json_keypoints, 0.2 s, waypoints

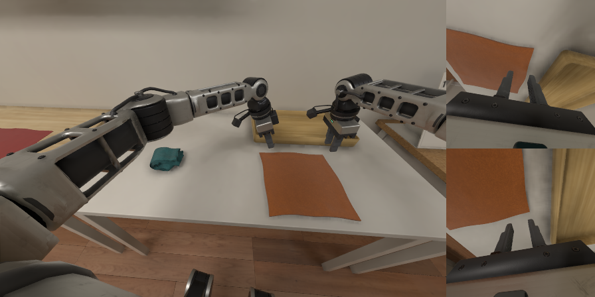R 601 -269 85, 3 -20 -98, 99 16 0, 32. L 566 -51 87, 6 -40 -91, 99 16 0, 32. Base. Camera 120 19 448, 70 17 -69, 23 -97 0
{"right": {"points": [596.8, -245.0, 202.4, 575.3, -273.4, 84.9, 626.4, -265.1, 85.0]}, "left": {"points": [558.4, -3.3, 196.6, 591.2, -47.4, 86.8, 540.4, -55.6, 87.0]}, "base": [0.0, 0.0, 0.000]}

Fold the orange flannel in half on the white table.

{"right": {"points": [599.1, -242.4, 187.4, 577.5, -270.8, 69.9, 629.1, -262.4, 70.0]}, "left": {"points": [559.0, -7.8, 183.0, 591.3, -43.8, 70.2, 540.5, -52.5, 70.2]}, "base": [0.1, 0.0, 0.000]}
